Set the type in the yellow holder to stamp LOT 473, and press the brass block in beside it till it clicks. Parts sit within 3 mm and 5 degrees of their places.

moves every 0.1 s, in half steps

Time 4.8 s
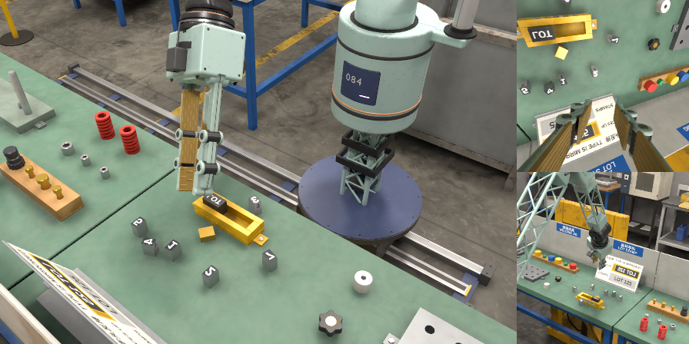C542 R461632393488578438563458435044e521474503

R421536513502464538500
R427544513501468537500
R431552512502470535500
R438560510504474534500
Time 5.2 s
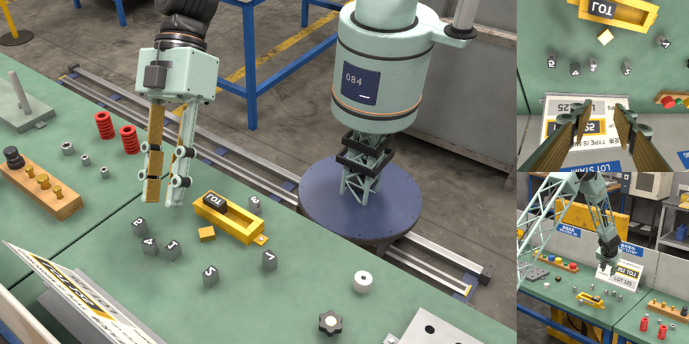C542 R446641396484575436585477452044e509481501

R444566510504476531500
R447578513504476531500
R452580513502480527500
R465576508502484521500
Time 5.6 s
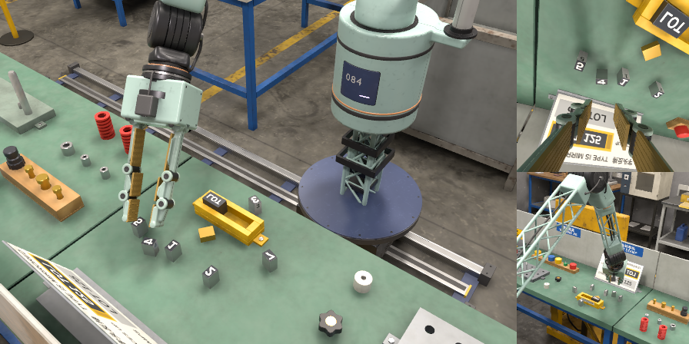C542 R436657398481573435594495467044e498492497

R480562503502492513500
R493538502502498507500
R499516501
hold
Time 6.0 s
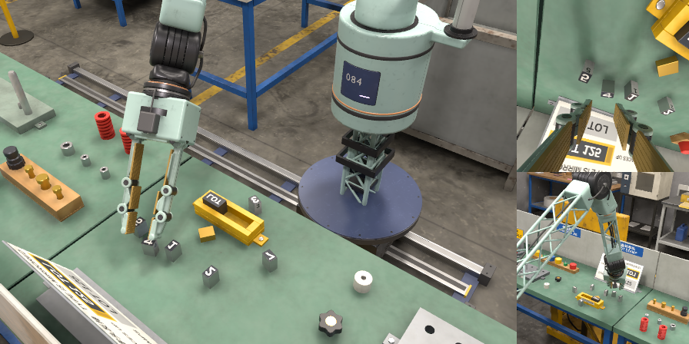C542 R434664399479573435595500469044e493499494

hold
hold
R501502499500500500487
R501508499500498500500
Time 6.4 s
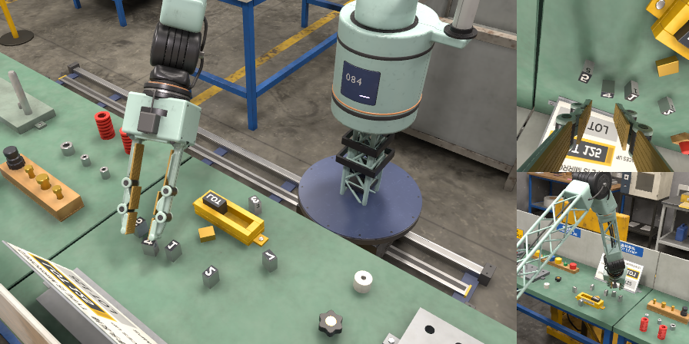C542 R434664399479573435595500469044e493499493

R503510497
R503512497500498500500
R504512496500498500500
R504514496500498500500
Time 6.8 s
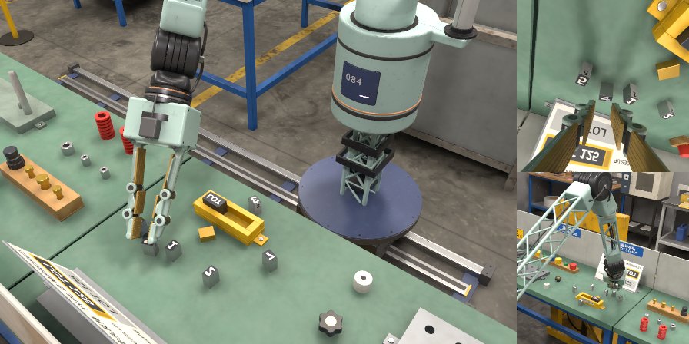C542 R435667398480573435596500471031e492501492

R503514497
R501512499
R499512499
R500512500
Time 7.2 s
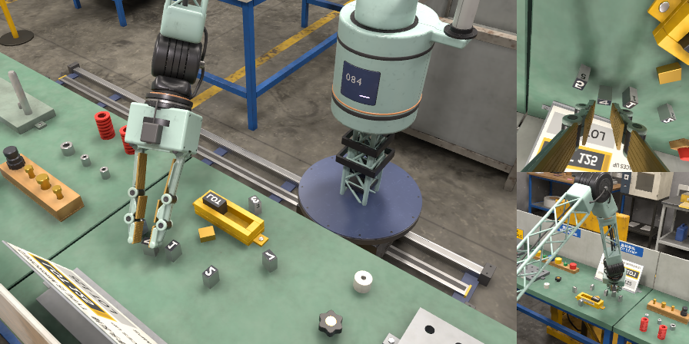C542 R435669397480573435596500471031e491503491

R500510500
R500508500
hold
hold
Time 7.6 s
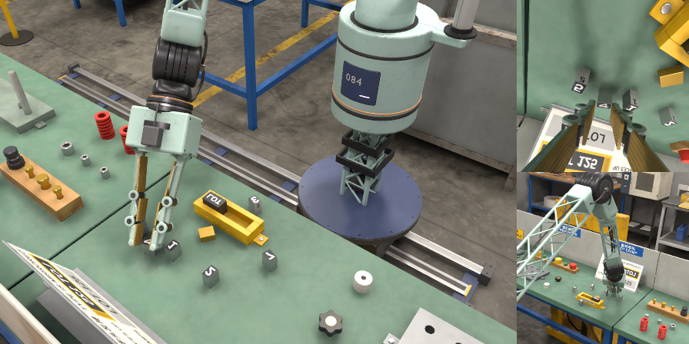C542 R435671397480573435596500471031e491504490

hold
R500500500500500500490
hold
hold
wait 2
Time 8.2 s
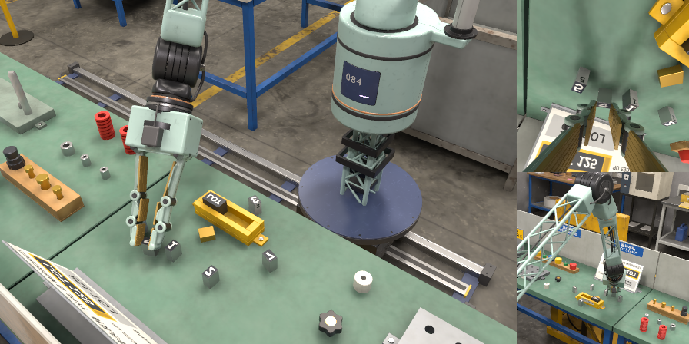C542 R435671397480573435596500471025e491504490

hold
R500500500500500500494
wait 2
R500490500
R500478500
R503450503500498500500
R507430504500494500500
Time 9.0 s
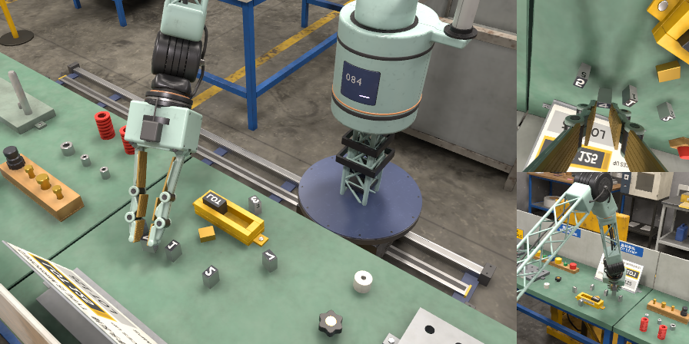C542 R435666397480573434596500471025e492501492

R523428514499480499500
R540444522494466497500
R556470531491454495500
R567488536491446492500
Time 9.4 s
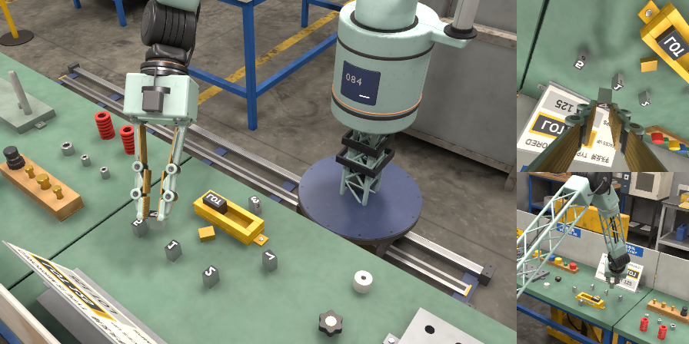C542 R442654401493571430600500490025e494493501

R570502536494440489500
R570504536495436487500
R570504536500432489500
R569504535503430491500
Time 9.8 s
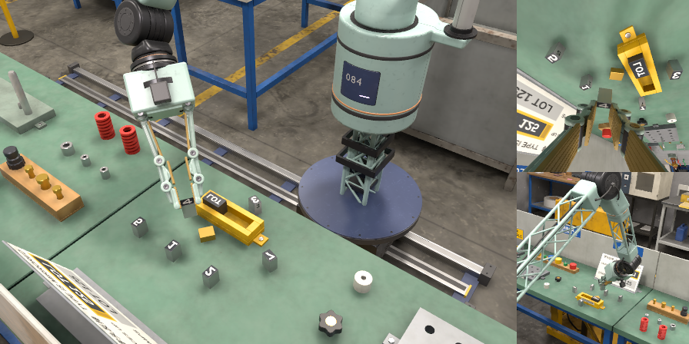C542 R456654408526569432595495532025e486497505

R567502534506432494500
R564504528510434495500
R553504523511444497500
R539512515511458500500
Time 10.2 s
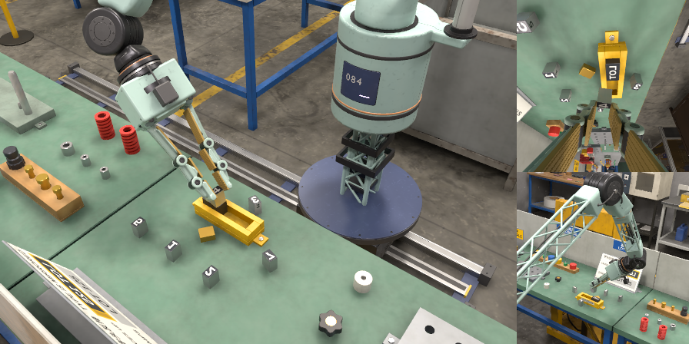C542 R469654414553572455572490569025e483503500

R524522509506474500500
R513532504
R504534501500496500500
R501524501
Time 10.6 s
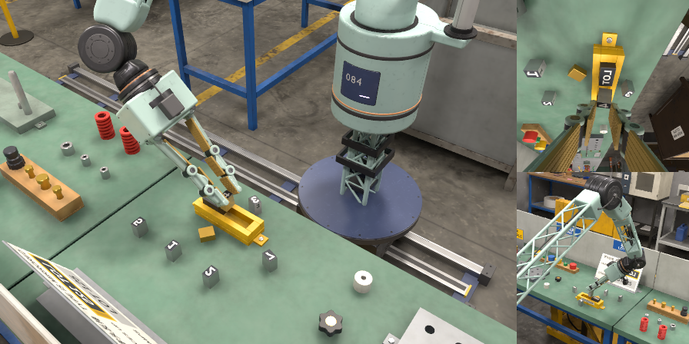C542 R472660415558572463563488577025e482509496

R499512501500500500500
hold
hold
hold
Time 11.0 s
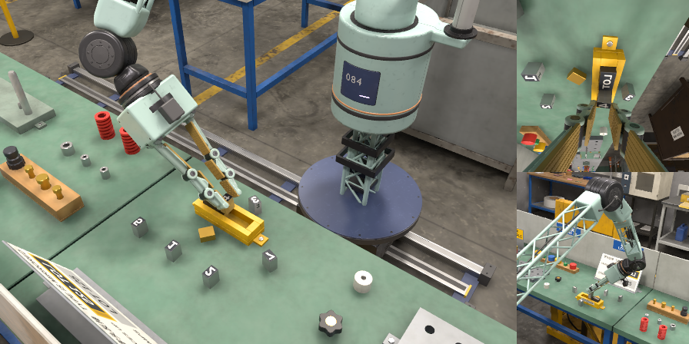C542 R472661416558573463563488577025e481510495

hold
R499502501
R499504501501500501500
R497504500
R500504500
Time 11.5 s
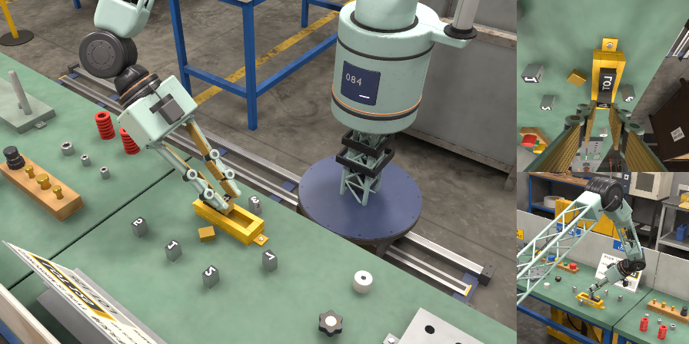C542 R471662416558573464563488577025e481510495

R499504499
R499504499
R497506500497500503500
R500508503493500504500
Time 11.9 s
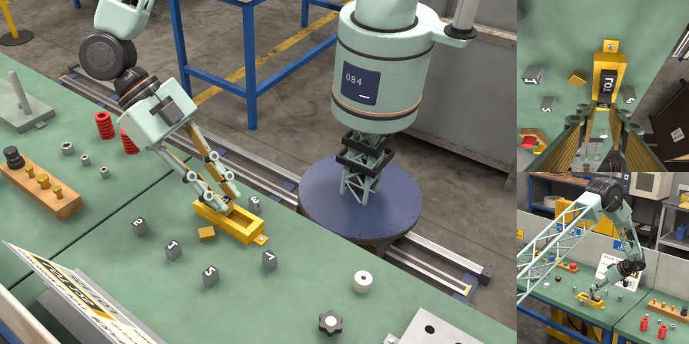C542 R471663416558573464563488577025e481511495

R502510504490500507500
R502508504492500506500
R502510504494498506500
R502510504494498506500
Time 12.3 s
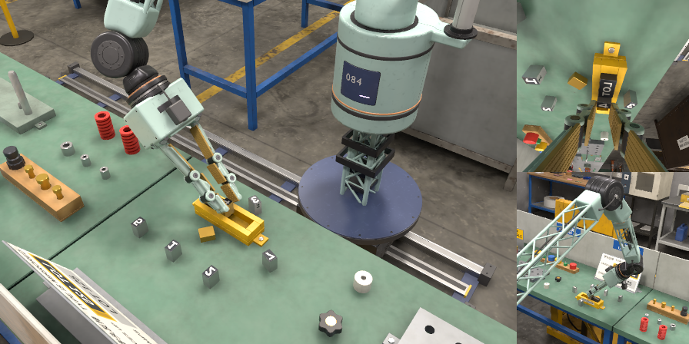C542 R472665417554573459564497577025e481509496

R500510503494498506500
R497510503
R497508503
R497504503500500500500
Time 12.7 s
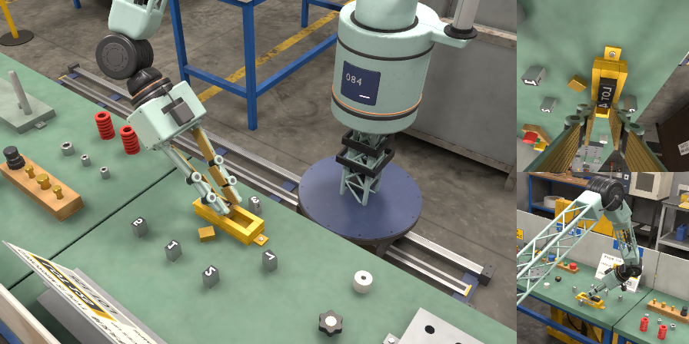C542 R472667417553573457563500577025e480509497

R499502501500500500510
R499500501500500500509
hold
hold
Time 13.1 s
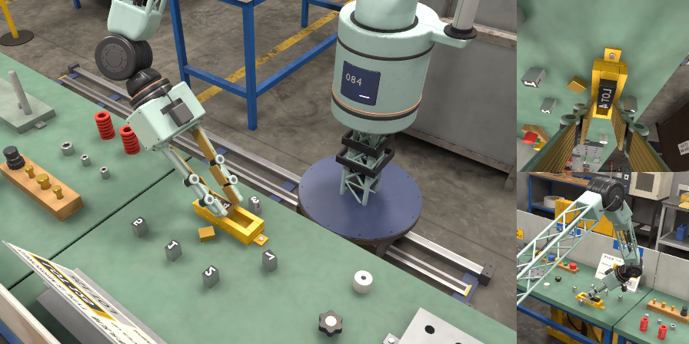C542 R471668417553573457563500577035e480509497

hold
hold
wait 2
R500492500
R500478500
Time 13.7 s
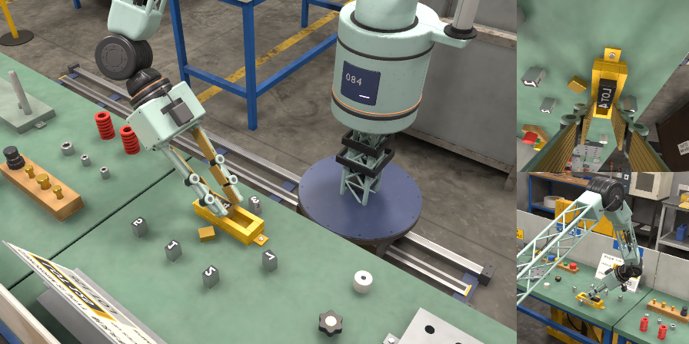C542 R471667417553573457563500577034e480509497

R501458499501504501500
R504446496506510503510
R511454488513524504500
R516474480520538505500
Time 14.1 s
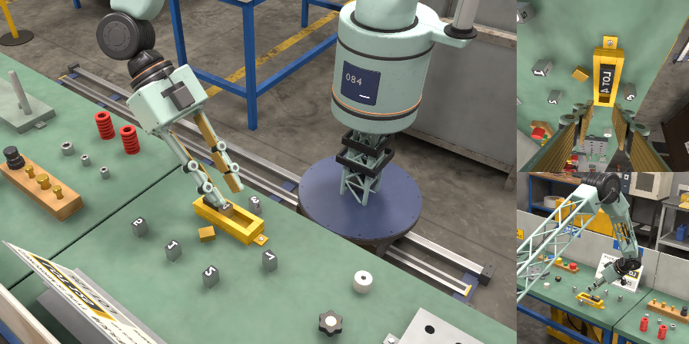C542 R472658416548576456570498572043e487500499

R525490471524550506500
R526494467526560508500
R526496464524564509500
R527496465522566512500
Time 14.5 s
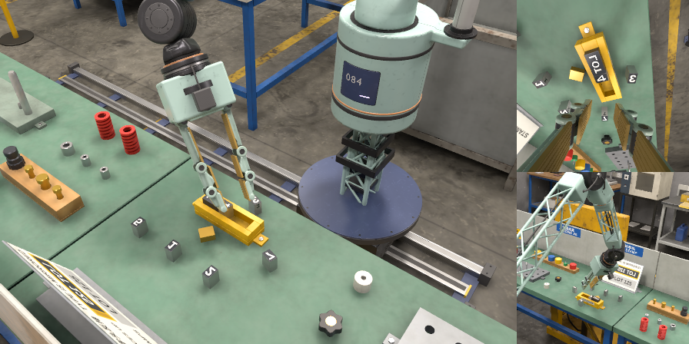C542 R477657410527585454592491538044e502489497

R529496464519566512500
R529496464515566514500
R525498468509556511500
R521498475505546510500
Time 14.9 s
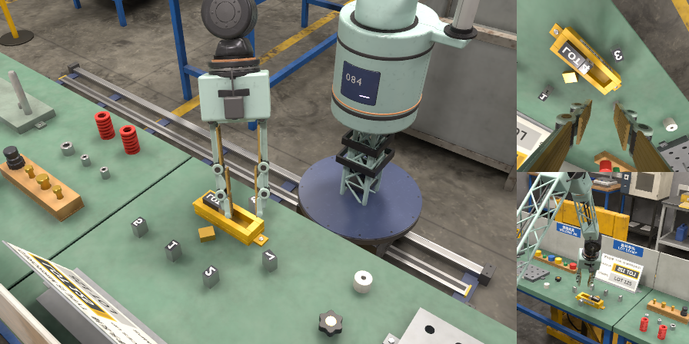C542 R483656403500590457600497494044e520481492

R516500480505540510500
R516500480502534510500
R514498483499526507500
R508500488497520506500
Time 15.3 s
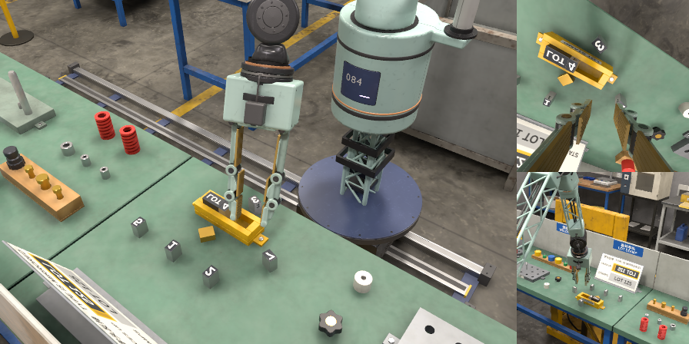C542 R486656399485590460595502469044e530480488

R508500488499516504500
R508502491499516504500
R508500491499518504500
R508500488496518504500
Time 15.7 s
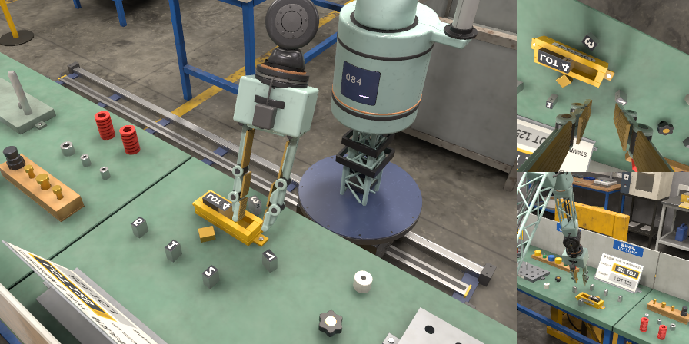C542 R488656397478589461590504457044e535480485

R510500487496518504500
R511502486493524507500
R517500483489532509500
R521500478486536512500
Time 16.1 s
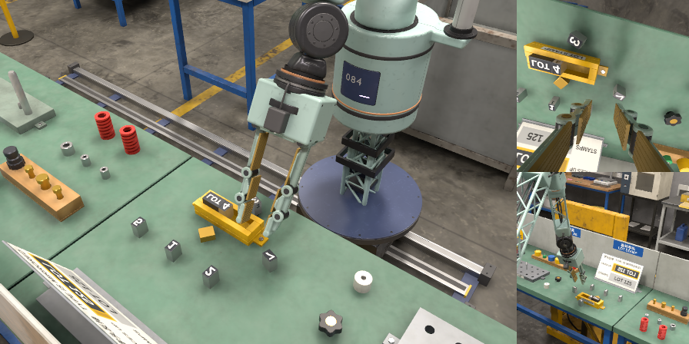C542 R490656394468587462581505442044e541481481

R519504477485540513500
R522510474481546515500
R522518474479542513500
R517530483485528510500
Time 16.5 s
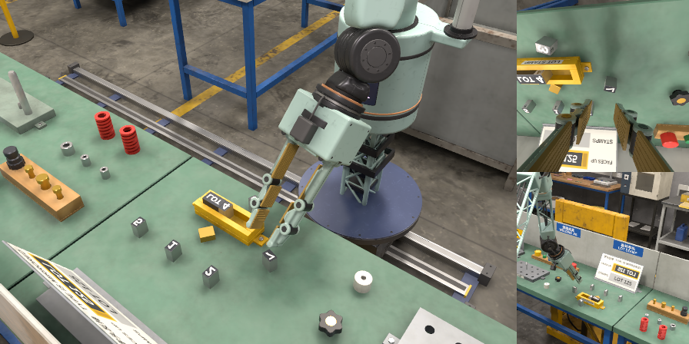C542 R494658389450578463561502421044e551486471

R507532493492516506500
R503524497
R501512499
R500504500
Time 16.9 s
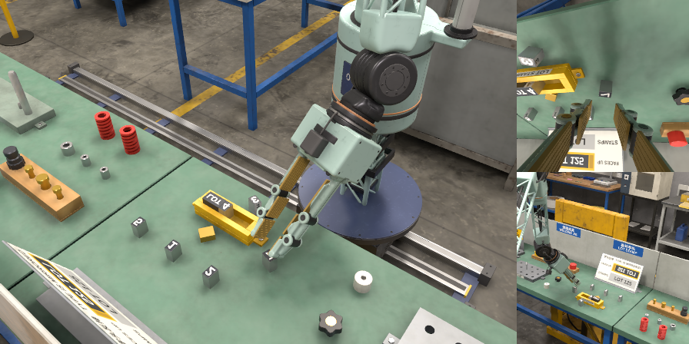C542 R495663388445576464555500416044e554491465

hold
hold
R500512500
R503524500
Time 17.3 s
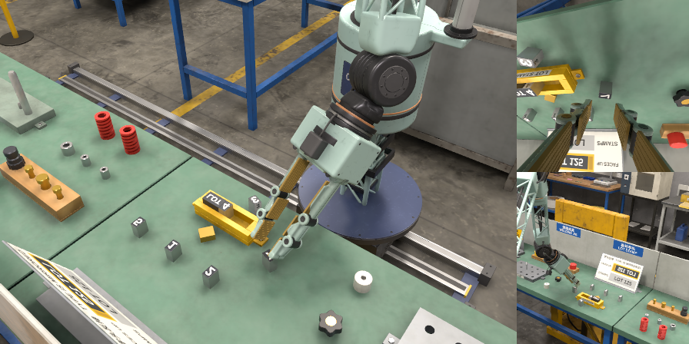C542 R495664388445576464555500416044e554492465

R503532500499498501500
R501528501499498501493
R500524500
R500516500
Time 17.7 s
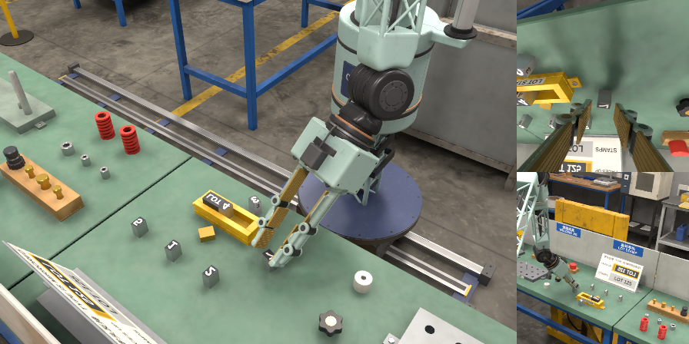C542 R495670388445575463556500417040e553496461

R500508500
hold
hold
R500500500500500500484
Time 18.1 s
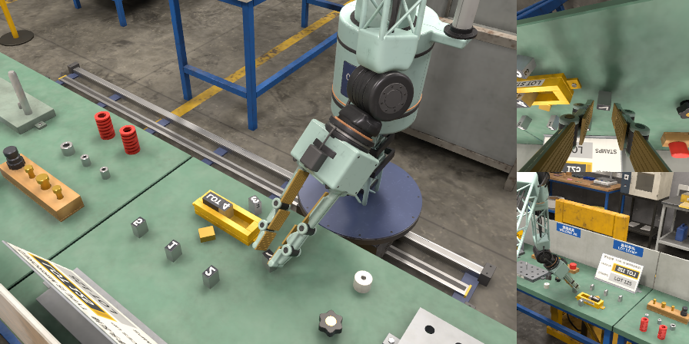C542 R495671388445575463556500417034e552497461

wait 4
R500500500500500500494
hold
hold
R500492500
R501478501
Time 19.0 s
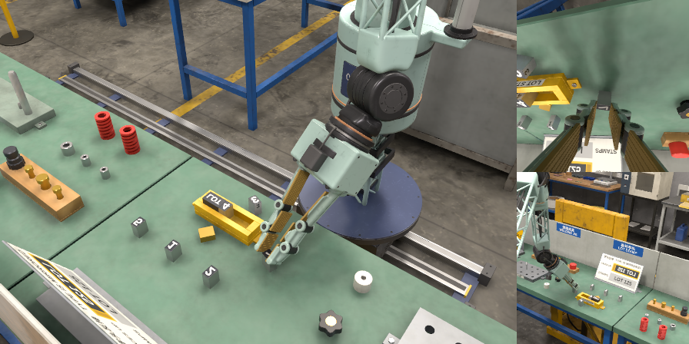C542 R495670388445575463556500417025e553497461

R500450503500502500500
R497428506501506501500
R489428514500520506500
R481444523500536511500
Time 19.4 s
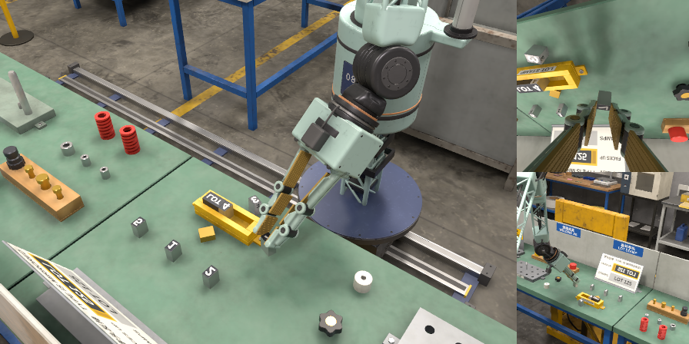C542 R495658390443575466551500414025e555489468

R475470532502548516500
R473490540505556518500
R470500543505562515500
R467504543506568511500
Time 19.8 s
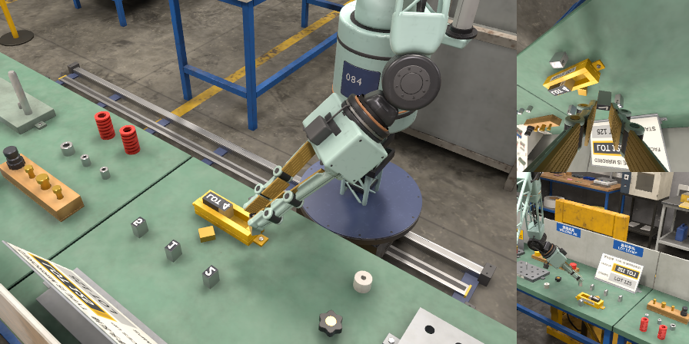C542 R489654397429569491517505402025e561493462

R467502543506572506500
R467502540504574501500
R466502542504572496500
R464500541501570490500
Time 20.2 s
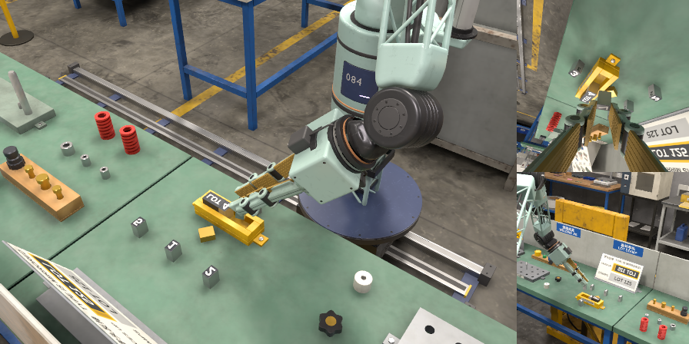C542 R483654405434569529467508406025e555504454

R468504533500560486500
R478510526500546486500
R486520517500528492500
R492532509500512497500
